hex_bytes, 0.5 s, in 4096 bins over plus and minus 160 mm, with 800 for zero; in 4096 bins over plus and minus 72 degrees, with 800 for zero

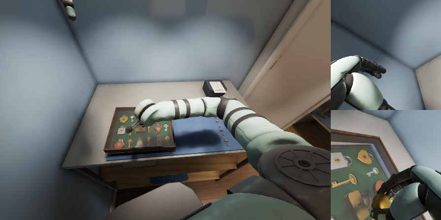R -100 484 335, 0 100 0, -45 0 89, 20, tips 13 22 104, 20 54 105, 6 56 106. L -194 49 320, -18 98 7, 47 15 -87, 81, tips 13 10 103, 18 -89 104, 3 -90 105. Base. Head -22 45. Camera 564, 2 76 66, 100 -3 0

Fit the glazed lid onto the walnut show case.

8017E282E7E67E37DAEF1800800800800800800800800800800800800800800800000800800800800800800800800800800800800800800
